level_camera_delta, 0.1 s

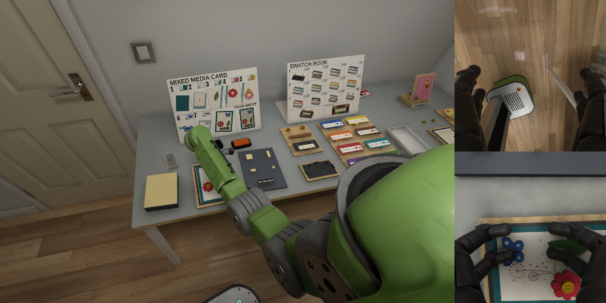R -16 765 502, 32 94 8, 20 1 -98, 42, tips 18 -29 130, 18 29 131, -18 29 130, -18 -28 129. L -604 601 -12, -7 100 6, -9 -6 99, 126, tips 18 74 147, 18 -74 147, -18 -74 147, -18 74 147. Base. Head -27 51. Camera 1587, 0 78 63, 100 0 0

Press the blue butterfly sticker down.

R500503499499500500499t500502500i500499500m500499500r500498503 L500500500500500500500 B500500500
